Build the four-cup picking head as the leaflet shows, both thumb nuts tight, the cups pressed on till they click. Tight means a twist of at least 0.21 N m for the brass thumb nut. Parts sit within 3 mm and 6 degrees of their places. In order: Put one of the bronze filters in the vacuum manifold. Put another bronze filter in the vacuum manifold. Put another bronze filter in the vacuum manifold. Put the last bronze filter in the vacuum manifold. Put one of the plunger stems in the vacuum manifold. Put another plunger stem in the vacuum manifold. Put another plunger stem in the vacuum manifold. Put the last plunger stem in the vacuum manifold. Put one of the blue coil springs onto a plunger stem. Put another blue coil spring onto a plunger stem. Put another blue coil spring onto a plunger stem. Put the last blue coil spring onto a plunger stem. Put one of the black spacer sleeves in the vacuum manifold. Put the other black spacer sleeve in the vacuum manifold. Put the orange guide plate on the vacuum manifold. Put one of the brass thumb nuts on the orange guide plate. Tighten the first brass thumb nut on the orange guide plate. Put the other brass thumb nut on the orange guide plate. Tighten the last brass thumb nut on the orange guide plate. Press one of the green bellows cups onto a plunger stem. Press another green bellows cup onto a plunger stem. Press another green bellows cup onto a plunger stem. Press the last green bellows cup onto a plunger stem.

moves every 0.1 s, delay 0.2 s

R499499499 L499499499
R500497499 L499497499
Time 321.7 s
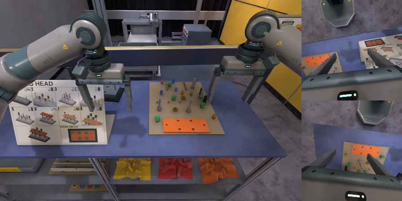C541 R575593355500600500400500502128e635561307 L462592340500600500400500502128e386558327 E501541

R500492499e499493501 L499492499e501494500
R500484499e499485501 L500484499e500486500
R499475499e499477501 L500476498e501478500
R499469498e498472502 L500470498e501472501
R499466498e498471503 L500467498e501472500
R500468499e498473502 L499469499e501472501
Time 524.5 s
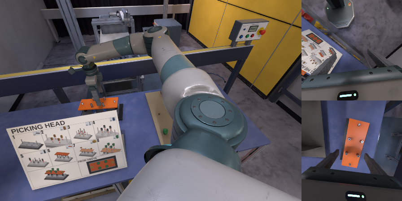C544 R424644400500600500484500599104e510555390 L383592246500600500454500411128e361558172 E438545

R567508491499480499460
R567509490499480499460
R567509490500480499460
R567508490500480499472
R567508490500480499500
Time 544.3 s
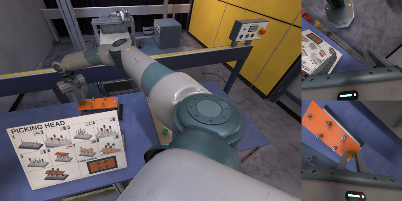C544 R394654399500600500418500443029e475564379 L383592246500600500454500411128e361558171 E438545

R500498498500569500500
R500498498500569500500
R500498498500570500500
R500498498500570500500
R500498498500570500500
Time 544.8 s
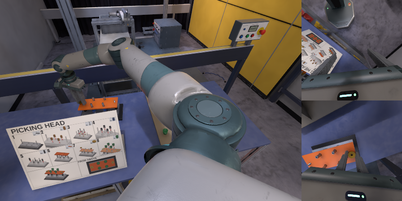C544 R394654399500600500408500540029e474563379 L383592246500600500454500411128e361558171 E438545

R500498498500570500500
R500498498500570500500
R500498498500570500500e494497497
R500498499500569500500
R500498499500569500500
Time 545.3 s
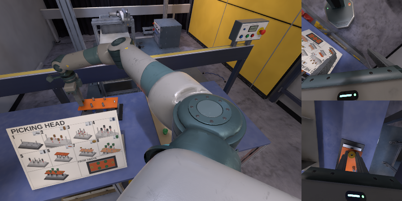C544 R394654399500600500488500599029e474563379 L383592246500600500454500411128e361558172 E438545

R500498499500569500500
R500498499501570500500
R500498499501570500500
R500498499501570500500
R500498499501570500500
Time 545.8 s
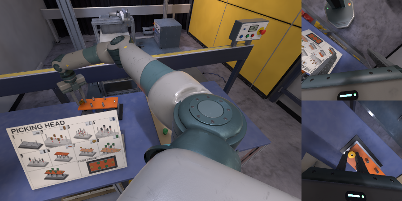C544 R394654399500600499578500562029e474561379 L383592246500600500454500411128e361558172 E438545

R500498499501570500500
R500498499500570500500e494498497
R500498499500570500500
R500499499500570500500
R501499499500569500500
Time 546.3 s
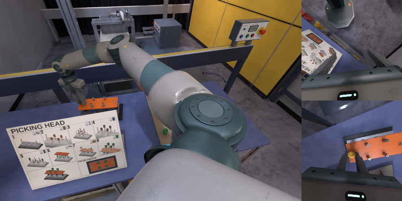C544 R394654399500600500594500465029e474560379 L383592246500600500454500411128e361558172 E438545

R501499499500569500500
R501499499500557500500
R501498499500536500500
hold
hold
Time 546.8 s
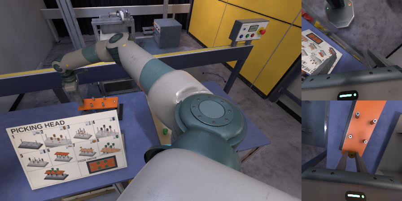C544 R394654399500600500529500404029e473559379 L383592246500600500454500411128e361557172 E438545

hold
hold
R501498499500500500514
R501498499500500500509
hold
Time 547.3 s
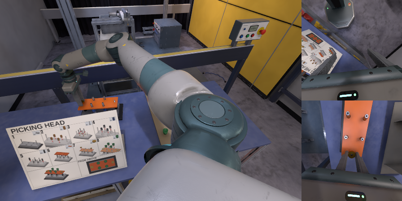C544 R394654399500600500507500400029e474559379 L383592246500600500454500411128e361557172 E438545

hold
R501499499500496500500
R501499499500477500500
R501499498500455500500
R501499498500439500500
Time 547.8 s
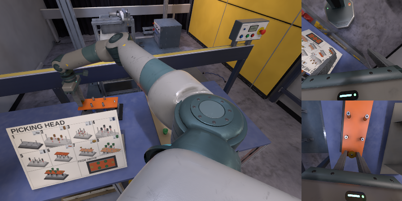C544 R394653399500600500508500400038e473559379 L383592246500600500454500411128e361557172 E438545

R501499499500433500500e496503497
R501499499500431500500
R501498499501431500500
R500498499500430501500
R501498499500430501500
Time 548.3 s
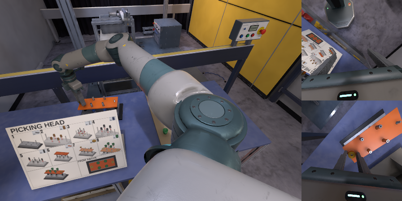C544 R394653399500600500584499446038e473559379 L383591246500600500454500411128e361557172 E438545

R501499499500430500500
R501499499500431500500
R501499499500431500500
R501499499500431500500e496503497
R501499499500430501500
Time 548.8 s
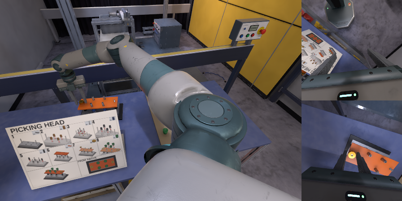C544 R394653399500600500594500535038e474560379 L383591246500600500454500411128e361557172 E438545

R501498498500430501500
R501498498500430500500
R501498499500431500500
R501499499500431500500
R501499499500431500500
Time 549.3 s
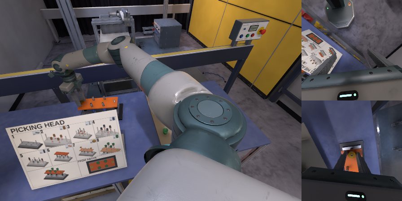C544 R394653399500600500509500600038e474561379 L383591246500600500454500411128e361557172 E438545

R501499499500430500500e495502497
R501499499500430500500
R501499499500430500500
R501499499500431500500
R501499499500431500500
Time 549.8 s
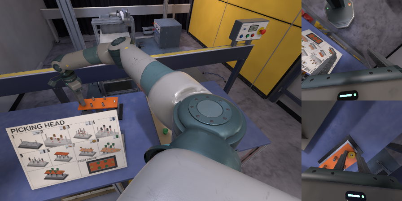C544 R394653399500600500426500567038e474562379 L383591246500600500454500411128e361557172 E438545

R501498499500430500500
R501498499500430500500
R501498498500430500500
R501499498500431500500
R501499498500434500500e495499497
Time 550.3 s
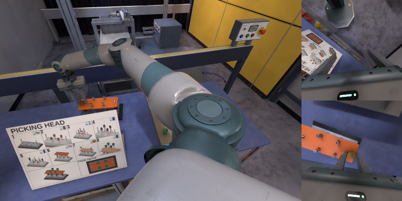C544 R394653399500600500408500461038e475563379 L383591246500600500454500411128e361557172 E438545

R501499499500453500500
R500498499
hold
hold
hold
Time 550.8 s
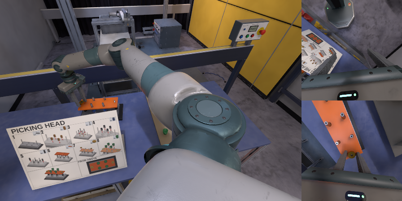C544 R394654399500600500456500410038e475564379 L383592246500600500454500411128e361558172 E438545

R501498499500500500462
hold
hold
hold
R501498498500504500500
R501498498500523500500
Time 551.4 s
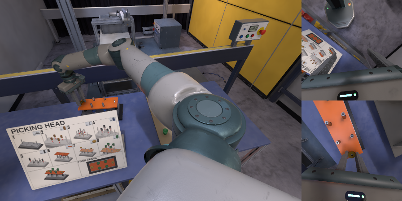C544 R394654399500600500456500410029e474563379 L383592246500600500454500411128e361558171 E438545

R501499498500545500500
R501499498500561500500
R501499498500567500500
R501499498500569500500
R501499498500569500500
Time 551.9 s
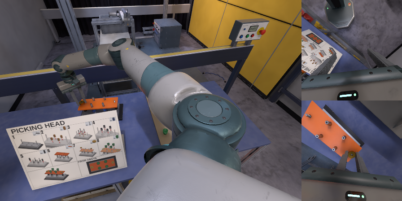C544 R394654399500600500418500443029e475564379 L383592246500600500454500411128e361558171 E438545

R501499498500570500500
R500499498500570500500
R500499498500570500500
R500499498500569500500e493498497
R500499498500569500500
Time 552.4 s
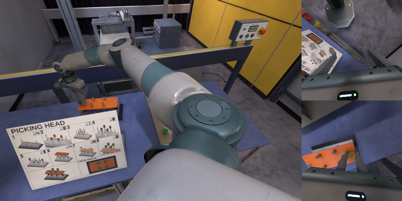C544 R394654399500600500409500541029e475564379 L383592246500600500454500411128e361558172 E438545

R500499498500569500500
R500499498500570500500
R500499498500570500500
R500499498500570500500
R500499499500570500500
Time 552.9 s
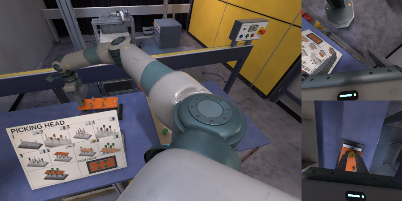C544 R394654399500600500487500599029e474562379 L383592246500600500454500411128e361558172 E438545

R500499499500570500500
R500499499500570500500
R500499499500569500500e494498497
R500499499500569500500
R500499499500569500500
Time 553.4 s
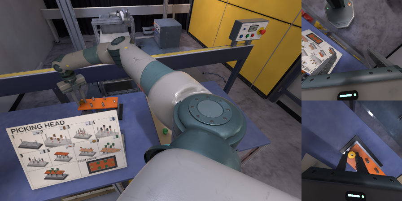C544 R394654399500600500579500562029e474562379 L383592246500600500454500411128e361557172 E438545

R500499499500570500500
R500499499501570500500
R500499499501570500500
R500499499500570500500
R500499499500570500500e493496496
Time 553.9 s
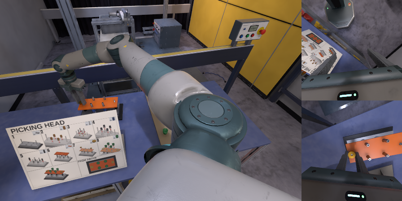C544 R394654399500600500594500465029e474560379 L383591246500600500454500411128e361557172 E438545

R501499499500570500500
R501499499500566500500
R501499499500547500500
hold
hold
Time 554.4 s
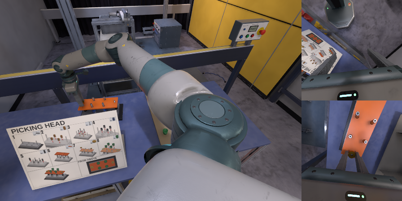C544 R394654399500600500520500402029e473559379 L383592246500600500454500411128e361558172 E438545

hold
hold
R501499499500500500515
R501499499500500500509
hold
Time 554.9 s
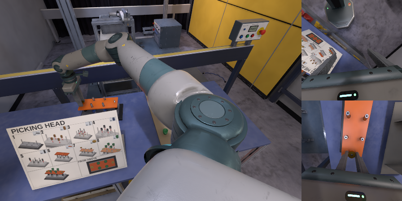C544 R394654399500600500508500400031e473559379 L383592246500600500454500411128e361558172 E438545

hold
R501498499500496500500
R501498499500477500500
R501498499500456500500
R501499498500439500500
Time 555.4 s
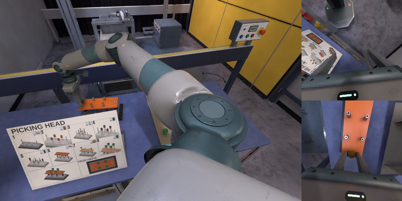C544 R394654399500600500510500401038e473559379 L383592246500600500454500411128e361558172 E438545

R501499499500433500500
R501499499500431500500
R501498499500431501500
R501499499500430501500
R501499499500430501500
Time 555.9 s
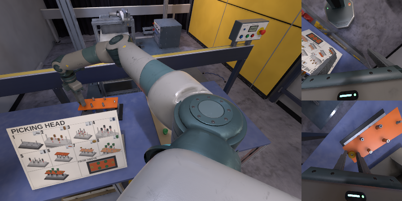C544 R394654399500600500578500437038e473560379 L383592246500600500454500411128e361558172 E438545

R501499499501430500500
R501498499501431500500
R500498498500431500500
R501498499500431500500
R501499499500430500500e495501497
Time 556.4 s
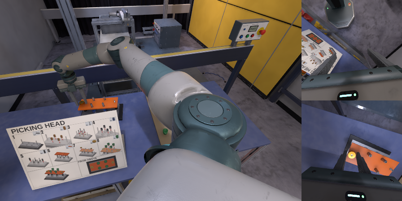C544 R394654399500600500594500534038e474562379 L383592246500600500454500411128e361558172 E438545

R501499499500430500500
R501499499500430500500
R501498499500430500500
R501498499500431500500
R501499499500431500500
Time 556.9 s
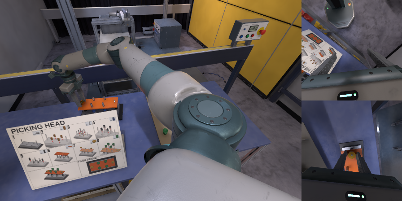C544 R394654399500600500519500598038e474562379 L383592246500600500454500411128e361558172 E438545

R501499499499431500500
R501499499499430500500
R501499499500430500500
R501499498500430500500
R501498499500431500500
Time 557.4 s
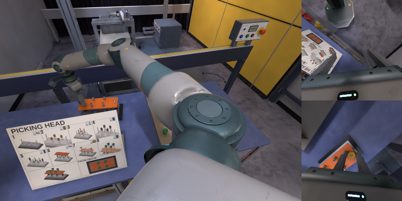C544 R394654399500600500419501559038e474563379 L383592246500600500454500411128e361558172 E438545

R501498499500431500500
R501498499500431500500e496501498
R501499499500430500500
R500499499500430500500
R500498498500434500500
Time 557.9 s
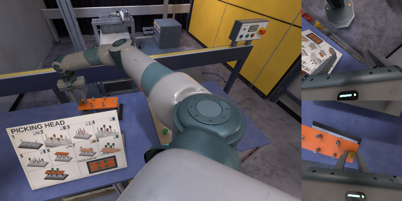C544 R394654399500600500404500471038e475564379 L383592246500600500454500411128e361558172 E438545

R501499498500453500500
R501499498500475500500
hold
R501498499
hold
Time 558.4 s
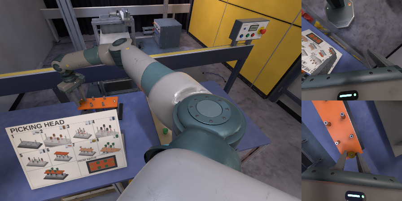C544 R394653399500600500456500410038e475563379 L383591246500600500454500411128e361557172 E438545

hold
R501499499500500500462
hold
hold
hold
R501499498500512500500
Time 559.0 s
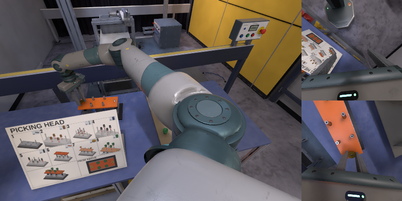C544 R394653399500600500457500410029e475563379 L383591246500600500454500411128e361557172 E438545

R501499498500534500500
R501499498500554500500
R501499498500565500500e494499497
R501499498500569500500
R501499498500570500500
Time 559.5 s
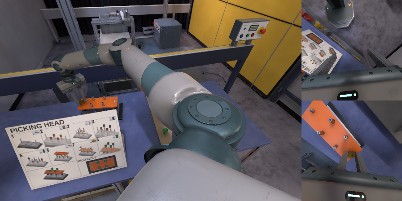C544 R394653399500600500424500435029e475563379 L383591246500600500454500411128e361557172 E438545

R501499498500570500500
R500499498500570500500
R500499498500569500500
R500499498500569500500
R500499498500570500500e493499497
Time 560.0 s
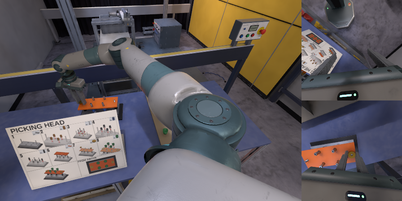C544 R394654399500600500405500531029e475563379 L383591246500600500454500411128e361557172 E438545

R500499498500570500500
R500499498500570500500
R500499498500569500500
R500499498500569500500
R500499499500570500500
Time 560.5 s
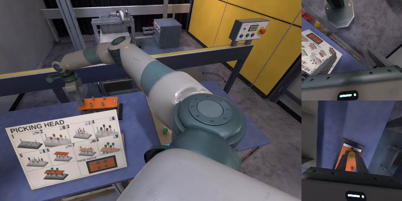C544 R394653399500600500478500597029e474562379 L383591246500600500454500411128e361557172 E438545

R500499499500570500500e494497496
R500499499500570500500
R500499499500570500500
R500499499500570500500
R500499499500570500500
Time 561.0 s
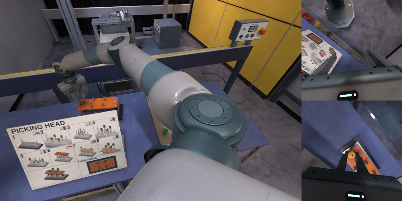C544 R394654399500600500564500577029e474562379 L383592246500600500454500411128e361558172 E438545

R500499499500569500500
R500499499501569500500
R500499499501570500500
R500499499500570500500
R500499499500570500500
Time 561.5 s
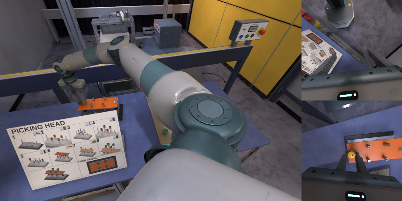C544 R394655399500600500597500475029e474561379 L383592246500600500454500411128e361558172 E438545

R501499499500570500500e493497497
R501499499500570500500
R501499499500557500500
R501499499500535500500
hold
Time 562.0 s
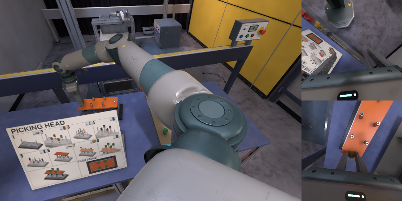C544 R394654399500600500528500404029e473559379 L383592246500600500454500411128e361558172 E438545

hold
R501499499500501500500
hold
R501499499500500500514
R501499499500500500509
hold
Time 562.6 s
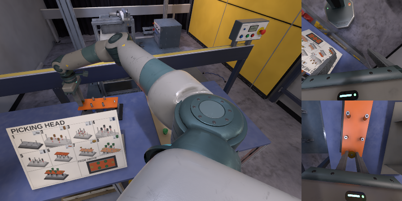C544 R394654399500600500508500400029e473559379 L383592246500600500454500411128e361558172 E438545

hold
R501498498500496500500
R501498498500477500500
R501499499500456500500
R501499499500439500500
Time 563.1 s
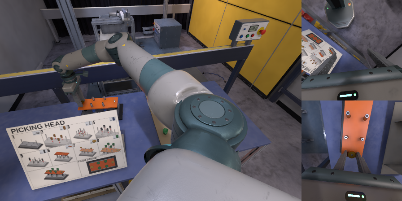C544 R394654399500600500509500400038e473559379 L383592246500600500454500411128e361558172 E438545

R501499500500433500500
R500498499500431501500
R501499499500431501500
R501499499500430500500
R501499499501430500500
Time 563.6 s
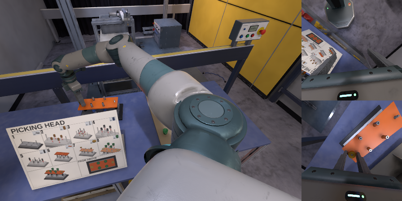C544 R394654399500600500571500430038e473560379 L383592246500600500454500411128e361558172 E438545

R501499499501430500500
R501499498500431501500e496501498
R501498499500431500500
R501498499500431500500
R501498499500430500500
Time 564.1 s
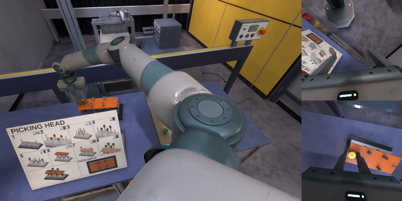C544 R394655399500600500594500534038e474562379 L383592246500600500454500411128e361558172 E438545

R501499499500430500500
R501498499500430500500
R501499499500430500500
R501499499500431500500
R501499499500431500500
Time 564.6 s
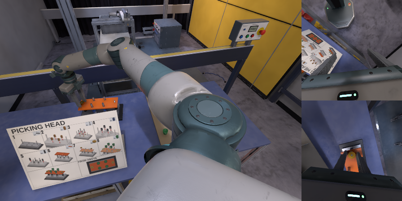C544 R394655399500600500519500598038e474563379 L383592246500600500454500411128e361558172 E438545

R501499499500431500500
R501499499500430500500
R501498498500430500500
R501498498500430500500
R501498498500431500500
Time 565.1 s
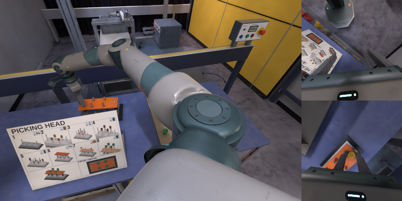C544 R394655399500600500433500574038e474564379 L383592246500600500454500411128e361558172 E438545

R501499499500431500500
R501499499500430500500e494502498
R501499499500430500500
R500498499500430500500
R500498499500434500500
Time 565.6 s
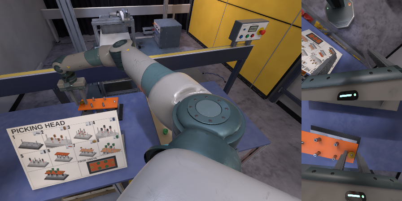C544 R394655399500600500402500481038e475565379 L383592246500600500454500411128e361558172 E438545

R501498499500453500500
hold
hold
hold
hold
